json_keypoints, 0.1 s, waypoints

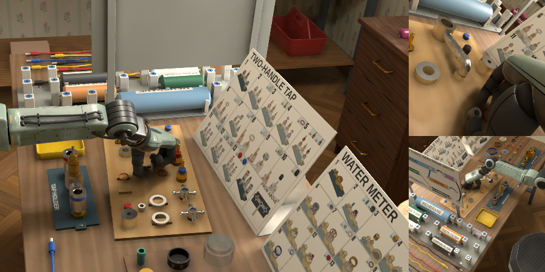R 635 238 13, 4 5 -100, 64 76 6, 11, tips 23 35 129, 23 78 131, 8 52 90, -13 48 80. Base. Camera 620 -978 929, 10 83 -55, 99 -6 9
{"arm": {"points": [630.7, 232.4, 133.2, 625.3, 225.9, 12.4, 645.6, 249.9, 14.3], "thumb": [22.5, 34.7, 129.0], "index": [23.4, 78.1, 130.9], "middle": [7.8, 52.3, 90.0], "ring": [-13.5, 48.1, 80.2]}, "base": [0.0, 0.0, 0.000]}

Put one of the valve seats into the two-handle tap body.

{"arm": {"points": [630.8, 232.7, 130.4, 627.4, 228.6, 9.9, 643.7, 247.3, 11.4], "thumb": [22.5, 38.0, 129.0], "index": [24.0, 71.0, 131.0], "middle": [7.8, 52.3, 90.1], "ring": [-13.5, 48.1, 80.3]}, "base": [-0.6, 0.0, 0.000]}
